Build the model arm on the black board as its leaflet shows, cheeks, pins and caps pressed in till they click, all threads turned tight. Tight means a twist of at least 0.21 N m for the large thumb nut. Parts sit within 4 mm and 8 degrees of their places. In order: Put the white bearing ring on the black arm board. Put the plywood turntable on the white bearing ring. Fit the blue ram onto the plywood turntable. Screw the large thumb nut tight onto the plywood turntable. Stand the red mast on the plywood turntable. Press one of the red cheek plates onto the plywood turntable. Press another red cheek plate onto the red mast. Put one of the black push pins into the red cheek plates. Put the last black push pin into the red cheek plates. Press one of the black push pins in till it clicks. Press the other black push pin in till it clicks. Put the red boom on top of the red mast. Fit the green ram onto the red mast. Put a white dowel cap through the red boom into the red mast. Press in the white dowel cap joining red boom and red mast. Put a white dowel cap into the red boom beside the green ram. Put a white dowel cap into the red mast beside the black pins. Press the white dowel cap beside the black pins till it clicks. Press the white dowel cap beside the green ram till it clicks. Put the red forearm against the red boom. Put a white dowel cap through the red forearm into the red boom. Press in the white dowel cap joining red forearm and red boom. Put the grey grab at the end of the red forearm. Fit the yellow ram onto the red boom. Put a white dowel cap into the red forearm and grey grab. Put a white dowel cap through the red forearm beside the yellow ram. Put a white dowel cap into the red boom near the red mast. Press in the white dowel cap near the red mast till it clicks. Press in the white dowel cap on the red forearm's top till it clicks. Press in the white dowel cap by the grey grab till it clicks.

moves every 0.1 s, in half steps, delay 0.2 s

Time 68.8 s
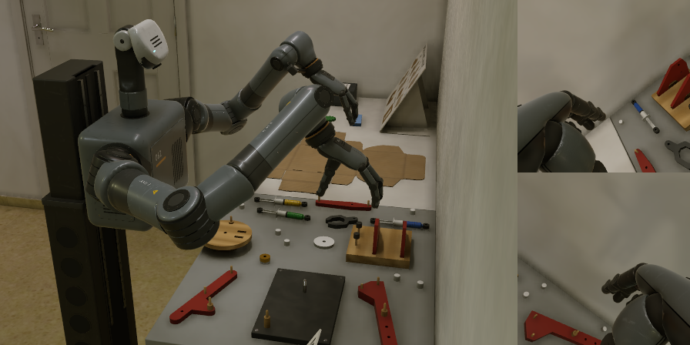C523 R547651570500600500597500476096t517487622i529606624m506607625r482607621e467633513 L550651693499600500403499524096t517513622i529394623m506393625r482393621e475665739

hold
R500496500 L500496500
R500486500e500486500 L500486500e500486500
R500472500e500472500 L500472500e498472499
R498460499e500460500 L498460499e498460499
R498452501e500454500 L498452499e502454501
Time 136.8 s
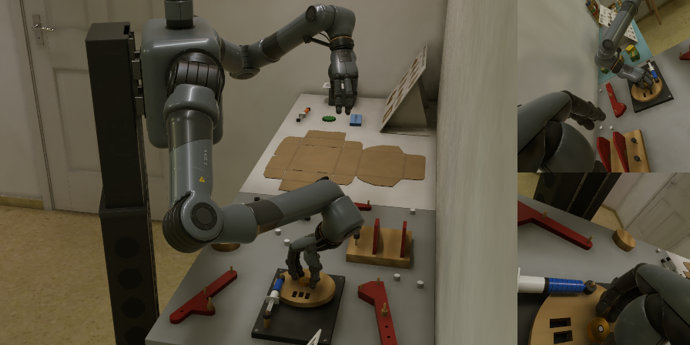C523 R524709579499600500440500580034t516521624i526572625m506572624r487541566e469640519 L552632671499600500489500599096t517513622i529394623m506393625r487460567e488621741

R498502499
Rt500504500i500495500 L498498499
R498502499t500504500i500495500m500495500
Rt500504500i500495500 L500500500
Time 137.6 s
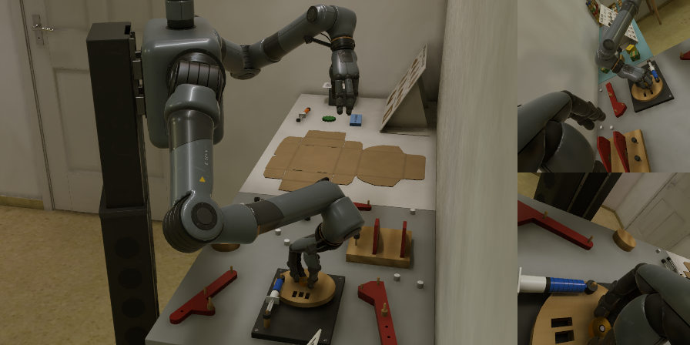C523 R523709579499600500440500580022t517526624i525565625m506564625r487541566e469640519 L552632671499600500489500599096t517513622i529394623m506393625r487460567e488621741

R500500500500514500500t504533487
R500498500501522498500t504532487i498481494m500484493r500500497
R499498502501528498500t505533486i498481493r500500497
R499498502500530500500
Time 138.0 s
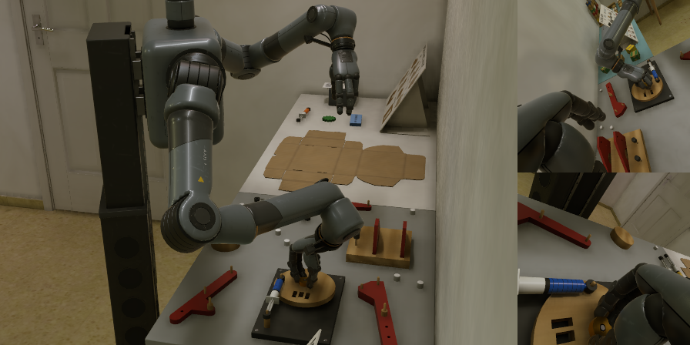C523 R523709578499600500446500584018t516529623i525564625m506563624r487541564e465639519 L553632671499600500489500599096t517513622i529394623m506393625r487460567e488621741

R500498500500530500500t505535485i498481493r500500497
R500498500500530500500t506535484i498480492m500484492
R499498502500532500500t506536483m500483491r500501497
R499498502500532500500t506537483i498479492
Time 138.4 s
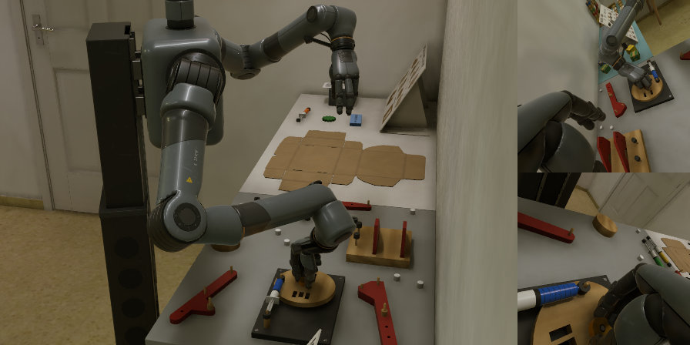C523 R523709579499600500466500594018t516529623i525564625m506562624r487541560e459639520 L552632671499600500489500599096t517513622i529394623m506393625r487460567e488621741

R499498502501530498500t506537482m500482491r500501498
R499498502501530498500t506538481r500501498
R501498502500530500500t507540480i498477491m500481491
R501498502500530500500t507542478i498476490m500480490r500501499
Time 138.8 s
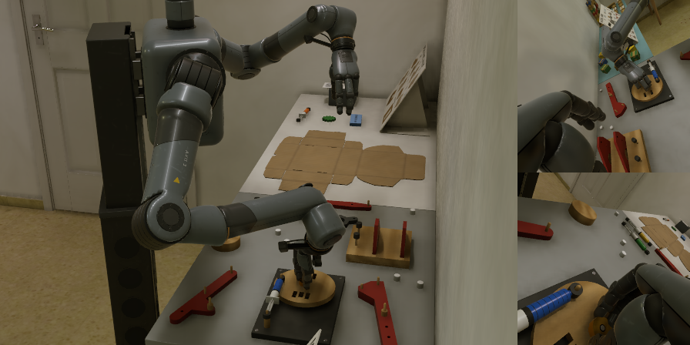C523 R523709579499600500487500599017t516529623i525564625m506562624r487542558e453639521 L552632671499600500489500599096t517513622i529394623m506393625r487460567e488621741

R499498502500530500500e463506520
R501498502500530500500t508543477m500480489
R501498502500532500500
R501498502499532498500
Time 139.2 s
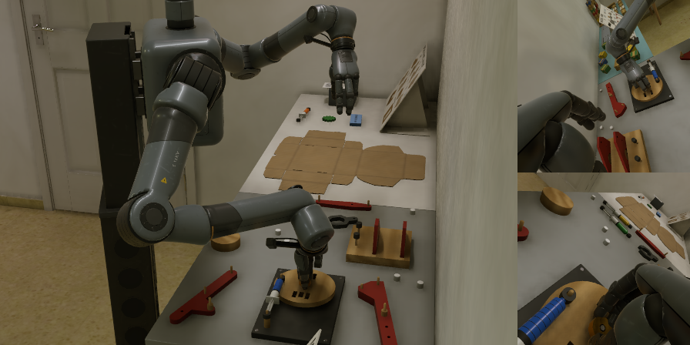C523 R523709579499600500513500599017t516530623i525564625m506562624r486543556e443640525 L552632671499600500489500599096t517513622i529394623m506393625r487460567e488622741

R501498502499530498500
R501498502500530500500
R501498502500530500500
R501498502500530500500
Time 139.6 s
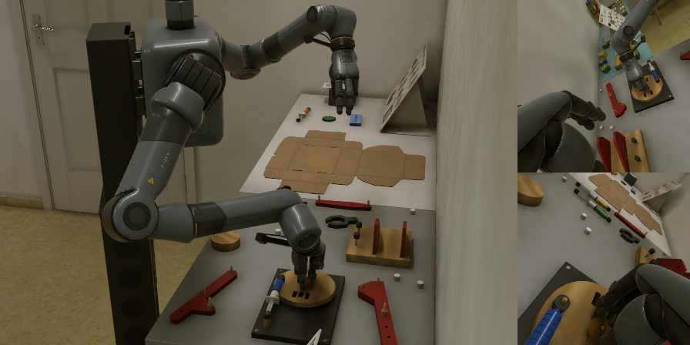C523 R523709579500600500534500594017t516530623i525564625m506562624r486543556e437641529 L552632671499600500489500599096t517513622i529394623m506393625r487460567e488622741

R501498502501532498500
R501498502501532498500
R501498502498530499500
R501498502498530499500
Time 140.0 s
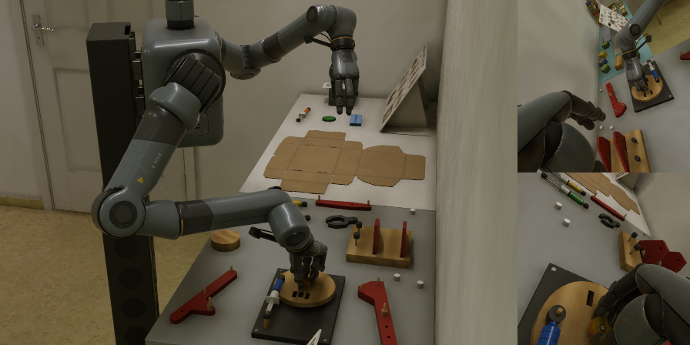C523 R523709579499600500555500583017t516530623i525564625m506562624r486543556e430641536 L552632671499600500489500599096t517513622i529394623m506393625r487460567e488622741

R503498503500530500500e472510558
R503498503500530500500
R503498503500532500500
R501498502500530500500e479502548
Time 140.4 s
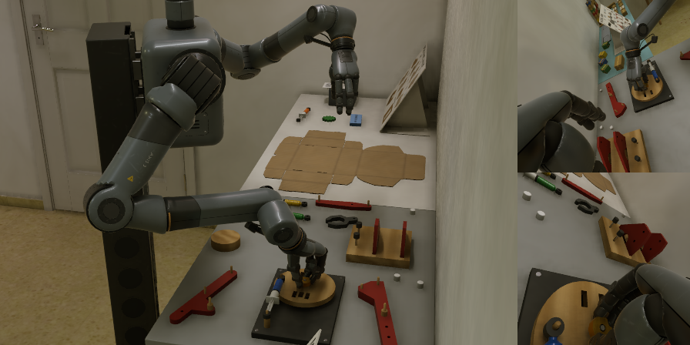C523 R523709579499600500575501566017t516529623i525564625m506562624r486543556e422643550 L552632671499600500489500599096t517513622i529394623m506393625r487460567e488621741

R501498502498526499500e485498527
R504498501498518499500
hold
hold
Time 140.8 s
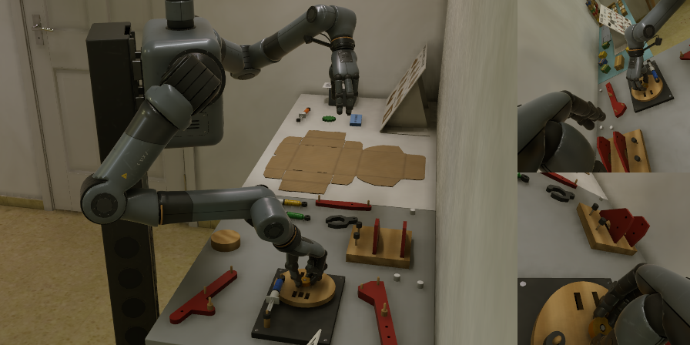C523 R524709579499600499587501549017t514530623i525563625m506562624r486543556e418643557 L552632671499600500489500599096t517513622i529394623m506393625r487460567e488622741

hold
Rt509534486i498482493m500484493
Rt503512497i499494498m500494498
Rt500499500i500501500m500501500
R502498501
Rt500500499i500502500m500502500
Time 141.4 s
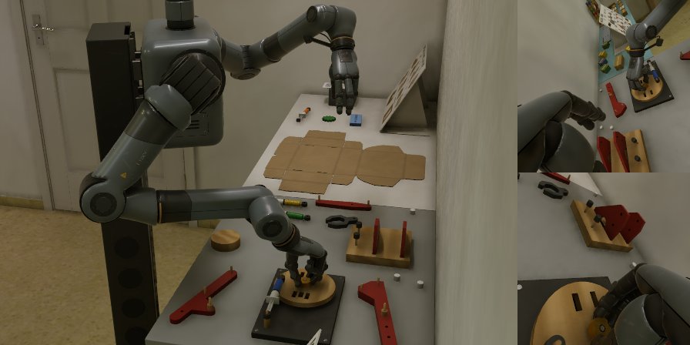C523 R524709579499600499588501548020t514527624i525564625m506563624r486543556e418643558 L552632671499600500489500599096t517513622i529394623m506393625r487460567e488622741

Rt500500499i500503500m500503500
Rt501496499i501506500m500506500r500499502
R499500502t502496500i500505500r500499505
Rt503497501i500503500r500499505
Rt502500501r500499505
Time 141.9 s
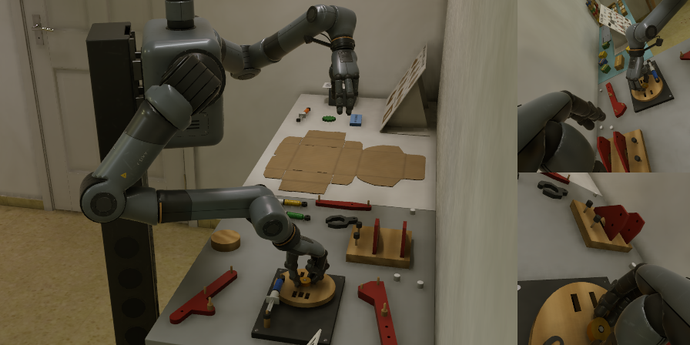C523 R524709579499600499588501547028t514524623i525569625m506568624r487542557e418643558 L552632671499600500489500599096t517513622i529394623m506393625r487460567e488622741

Rr500499505
Rr500499505
hold
hold
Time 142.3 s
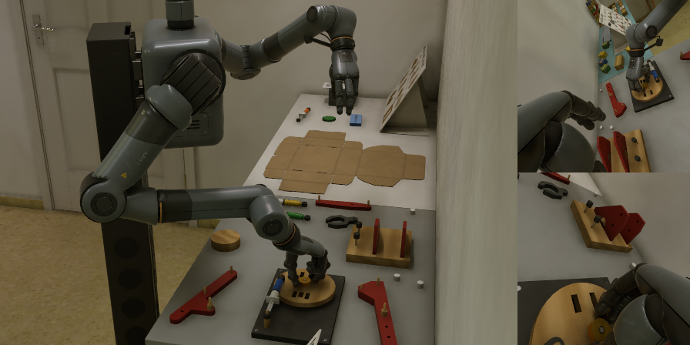C523 R524709579499600499588501548031t516523624i526570625m506570624r487541564e418644558 L552632671499600500489500599096t517513622i529394623m506393625r487460567e488622741

R500498500500474500500t501499500i500501500m500502500
R498498499500446500500
R499500496502426501500i500501500
R501502496502416501500
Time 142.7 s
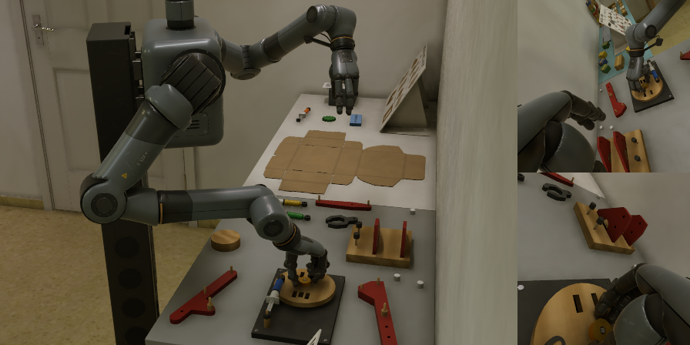C523 R524709579500600499581501559032t517523624i526571625m506570624r487540566e423642546 L552632671499600500489500599096t517513622i529394623m506393625r487460567e488622741

R501500498500412500500e606470388
R500498500500410500500
R500498500502410501500e608482441
R501498498501412502500
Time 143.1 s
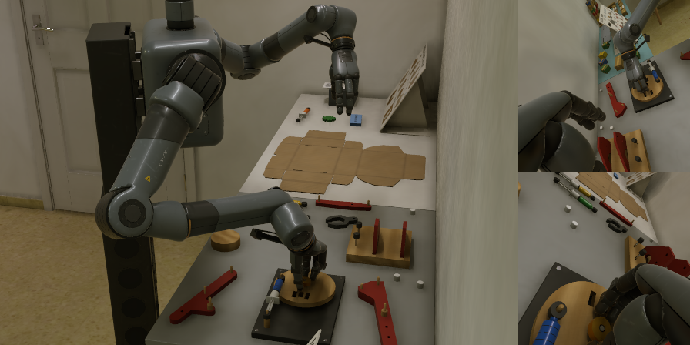C523 R523709579500600499530501596033t517522624i526571625m506571624r487540566e445636521 L552632670499600500489500599096t517513622i529394623m506393625r487460567e488622741

R501500498499422502500
R501500496499436502500
R499498498500462500500
hold
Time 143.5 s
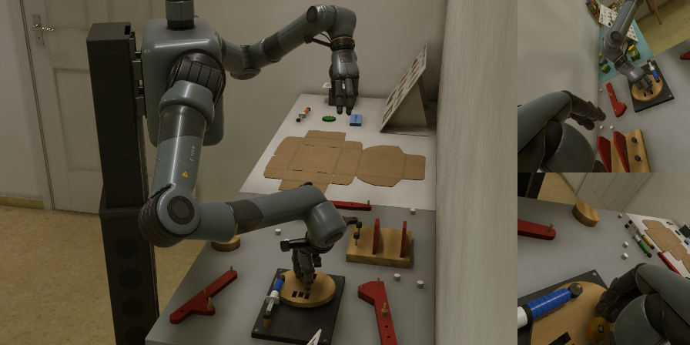C523 R523709579500600500468500595033t517522624i526571625m506571624r487540566e464634515 L553632671499600500489500599096t517513622i529394623m506393625r487460567e488622741

hold
hold
R502502501t500503500i500497500m500498500
R502504501499500502500t500506500i499495500m500496500
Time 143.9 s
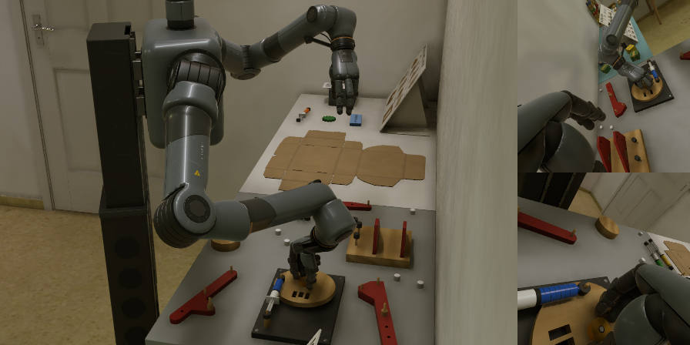C523 R523709579500600500458500591033t517522624i526571625m506571624r487540566e466634515 L552632671499600500489500599096t517513622i529394623m506393625r487460567e488622741

Ri499495500m500496500
Rt500505500i499494500m500496500
Rt500499500i499494500m500496500
Ri499494500m500496501
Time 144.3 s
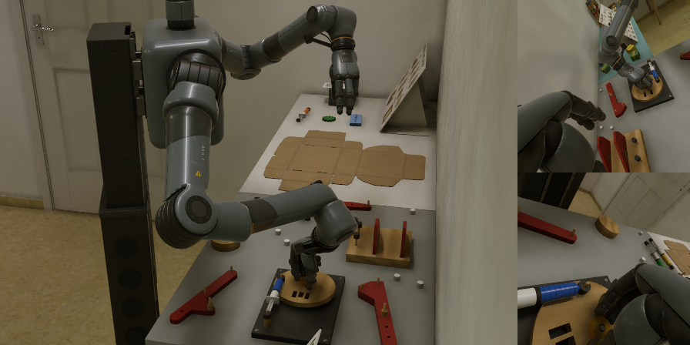C523 R523709579499600499458500591025t517526624i525567625m506568624r487540566e466635515 L553632671499600500489500599096t517513622i529394623m506393625r487460567e488622741

Ri500500499m500496500
R501500498500502500500m500495500
R501500498500510500500m500494500
R501500498500518500500t501518495i499489497m500492496r500500499
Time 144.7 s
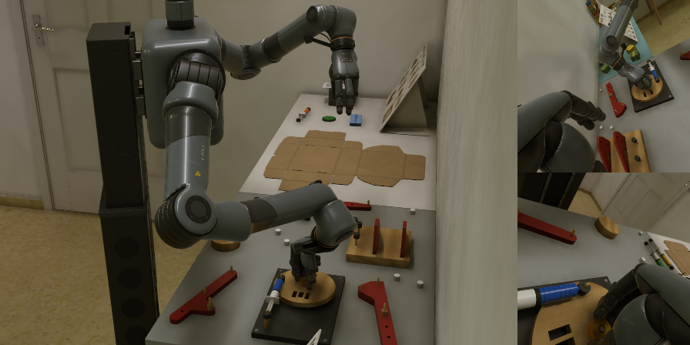C523 R523709579499600500458500591023t517524624i525564625m506563625r487540566e466634515 L552632671499600500489500599096t517513622i529394623m506393625r487460567e488622741

R501500498500524500500t503533488i498481495m500485492r500500497
R501500498500530500500t506545478i498475491m500478487
R502498501501532498500r500500497e460502507
R502498501501532498500i498477490m500476487r500500497
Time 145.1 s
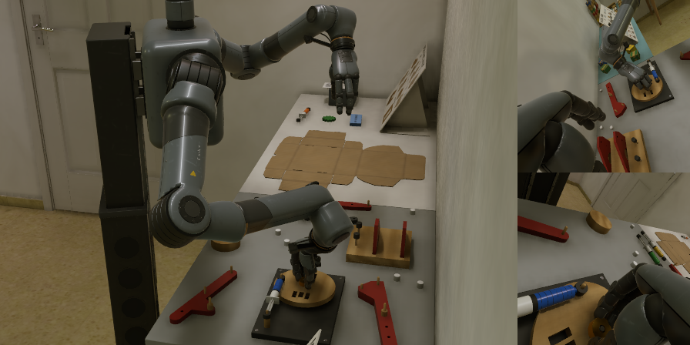C523 R523709579499600500472500596018t516528623i525562624m506563625r487541565e461634515 L552632671499600500489500599096t517513622i529394623m506393625r487460567e488622741

R504500499501532498500t508543478
R504500499500532500500r500500497
R504498499500532500500
R506500500499532498500t511543478r500501497
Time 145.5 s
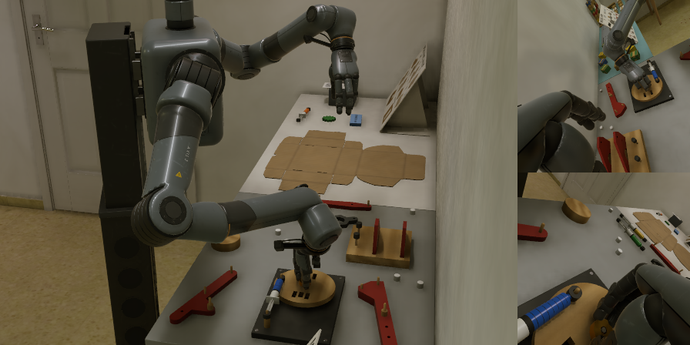C523 R523709579499600500493500600017t514528623i525560624m506563625r487541561e454634517 L552632671499600500489500599096t517513622i529394623m506393625r487460567e488622741

R506500500499532498500
R504498499501534498500
R507498498501534498500t512543478r500501498
R507500498500532500500
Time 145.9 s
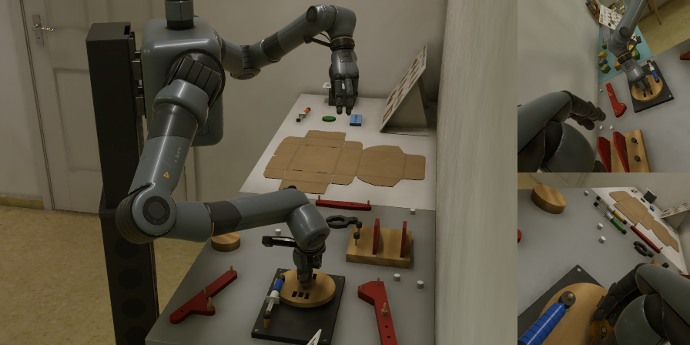C523 R523709579499600500517500599017t513528623i525560624m506563625r487541558e447635519 L552632671499600500489500599096t517513622i529394623m506393625r487460567e488622741

R507498498498532499500
R505498497499534498500e457514537
R505498497501534498500
R507498498500534500500
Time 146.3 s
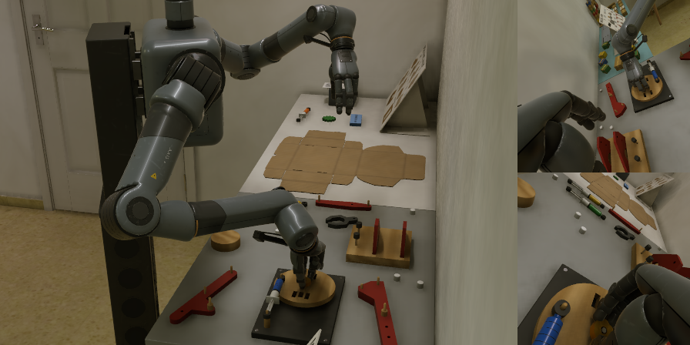C523 R523709579499600500543501590017t513528623i525559624m506564625r486542556e436637526 L552632671499600500489500599096t517513622i529394623m506393625r487460567e488622741

R507498498498534499500t514544478r500501500
R507498496499534498500
R506498495499534498500
R506498495498534499500t516544477m500475486
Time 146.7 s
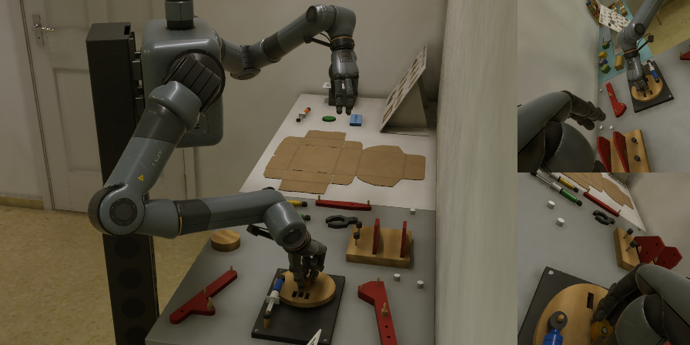C523 R523709579499600500563501577016t511529623i525559624m506564625r486543556e428640535 L552632671499600500489500599096t517513622i529394623m506393625r487460567e488622741

R507498496500534500500
R506498495501534498500
R506498495499530498500
R506498494498526499500t517544477
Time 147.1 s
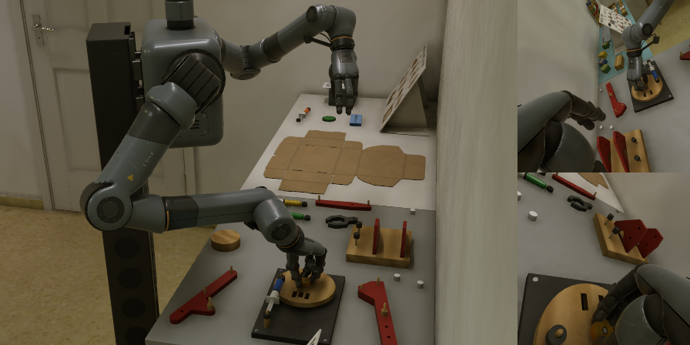C523 R523709580499600501580501560016t511528623i525558624m506564625r486543556e421642547 L552632671499600500489500599096t517513622i529394623m506393625r487460567e488622741

R506498494498518499500
hold
Rt518544476
hold
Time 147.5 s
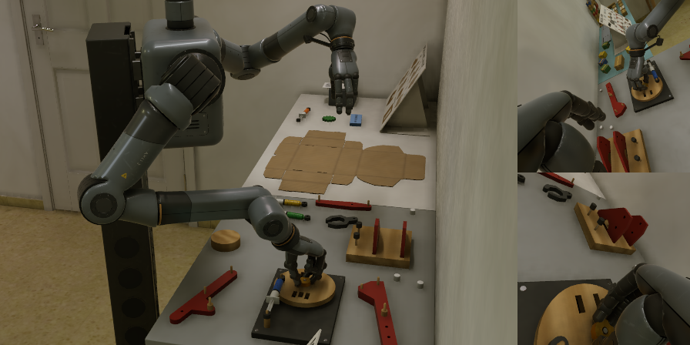C523 R523709580499600500587501549016t512528623i525558624m506564625r486543556e419643553 L552632671499600500489500599096t517513622i529394623m506393625r487460567e488622741

R501500498500500500500
Rt502537481i498480491m500471484
Rt494522488i498479491m500477488
hold
